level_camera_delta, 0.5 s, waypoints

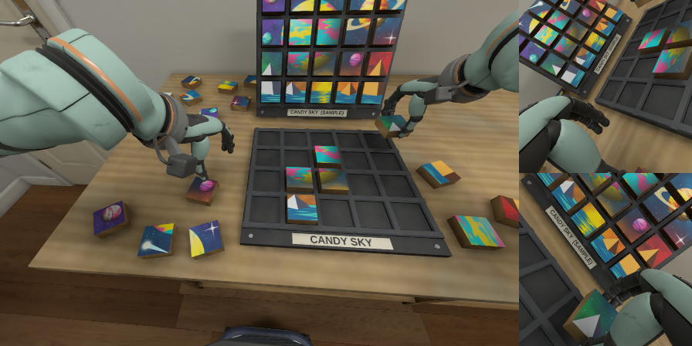R 276 258 325, 0 100 1, -8 -1 100, 45, tips 13 10 104, 18 68 106, 3 68 105. L -85 257 228, 1 100 0, -47 1 -88, 62, tips 13 -2 105, 18 -76 106, 3 -77 106. Base. Head 4 32. Camera 332, -2 79 61, 100 3 0

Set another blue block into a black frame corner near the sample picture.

R340499425500510500485t501517498i500489499m500493499 L367501452499538501501t500500500i500500500m500500500 B500500500 E500499
